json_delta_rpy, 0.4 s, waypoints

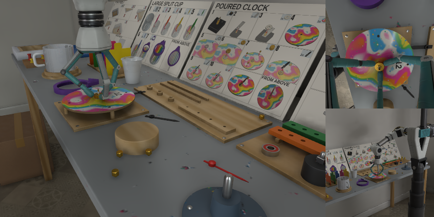R 421 119 15, 0 0 -100, 80 -60 0, 25, tips 0 -20 167, 17 8 167, -15 10 167. Camera 178 -519 284, 53 75 -39, 82 -58 0

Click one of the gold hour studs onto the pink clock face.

{"arm": {"position": {"x": 0.2, "y": 0.4, "z": 0.2}, "rotation": {"roll": -0.1, "pitch": 0.1, "yaw": -0.1}, "grip": 0.19, "thumb": {"thumb_x": 0.0, "thumb_y": -3.7, "thumb_z": 0.0}, "index": {"index_x": 2.6, "index_y": 2.6, "index_z": -0.1}, "middle": {"middle_x": -4.2, "middle_y": 0.7, "middle_z": 0.1}}}
